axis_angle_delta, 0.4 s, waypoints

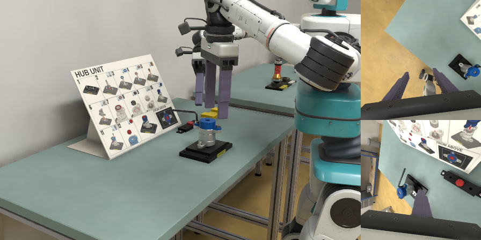R 467 -58 129, -9 59 -80, 1 -81 -59, 0. L 337 368 238, 0 0 -100, 50 -86 0, 80. Base. Camera 182 1353 531, 23 -92 -31, -97 -25 2

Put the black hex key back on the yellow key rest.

right position: 1.5 7.8 1.3; rotation: 0.71 -0.05 -0.71 29.1; gripper: 1.9
left position: 0.0 0.0 0.0
base: 0.0 0.0 0.0
